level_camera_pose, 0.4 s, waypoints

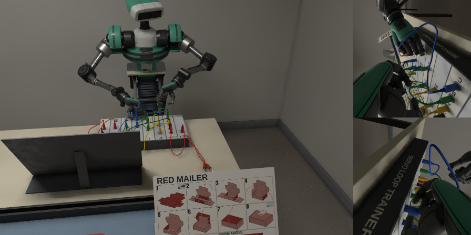R -225 850 1549, 12 47 -87, 99 -1 13, 14, tips 18 26 106, 17 68 108, 6 43 75, -10 41 65, -22 39 60. L -63 772 1567, -4 65 -76, 100 1 -4, 14, tips 17 -27 106, 17 -68 107, 7 -43 74, -10 -41 66, -21 -39 60. Base. Camera 924, 0 48 88, 100 0 0
R444713637512547413599499513014t500500500i500500500m500500500r500500500l500500500 L484693642496565424600501496014t500500500i500500500m500500500r500500500l500500500 B500500500

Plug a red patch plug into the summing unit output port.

R441710647512547413599499513014m500500499r500499500l501500499 L484693642496565424600500496014i500501500m500500501l500500499
